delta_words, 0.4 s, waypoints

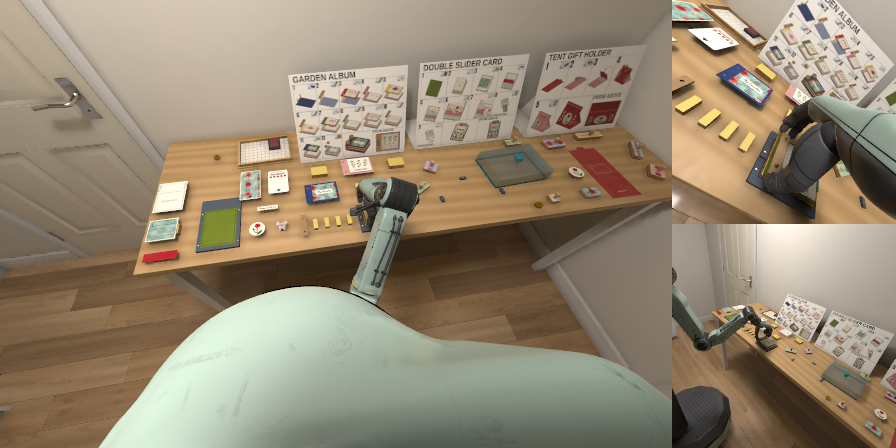R 100 671 481, 0 100 2, -17 -2 99, 78, tips 20 7 149, 31 104 150, 8 104 150, -13 51 68. Base. Head -19 58. Camera 720, 0 84 54, 100 0 0

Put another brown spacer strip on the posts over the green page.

R left 1 down 1 near 2 close 15t500508500i499495500m500497500r500500500
